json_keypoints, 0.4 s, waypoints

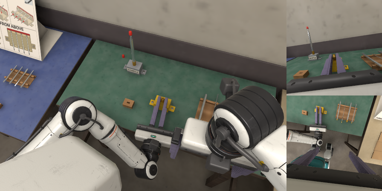R 313 -202 284, 0 0 -100, 0 -100 0, 128. L 553 -47 55, 100 6 2, 6 -100 0, 15. Camera 174 -123 797, 45 18 -87, 31 -95 -4
{"right": {"points": [312.9, -201.9, 404.3, 313.0, -127.7, 284.4, 313.0, -275.7, 284.2]}, "left": {"points": [433.6, -53.6, 52.8, 554.4, -64.0, 55.0, 552.4, -29.1, 55.1]}}

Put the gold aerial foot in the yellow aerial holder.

{"left": {"points": [433.6, -53.5, 51.1, 554.3, -61.0, 53.4, 552.6, -32.0, 53.4]}}
